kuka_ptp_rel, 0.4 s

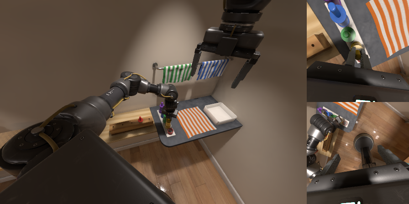R joints 144 -14 -110 66 -85 61 164, 454 56 618, 0 0 -100, 0 -100 0, 110. L joints 78 26 -101 82 -67 -21 154, 601 227 134, 23 5 -97, 18 -98 0, 15. Torso joints 880. Base. Head 35 44. Camera 118 47 780, 60 41 -69, 57 -82 0

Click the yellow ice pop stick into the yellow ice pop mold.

R: PTP_REL {A1 0.00, A2 0.02, A3 -0.06, A4 -0.03, A5 0.00, A6 0.04, A7 -0.07}
L: PTP_REL {A1 -0.18, A2 0.14, A3 -0.03, A4 0.08, A5 0.43, A6 -0.36, A7 -0.20}
L: GRIP(0.0)
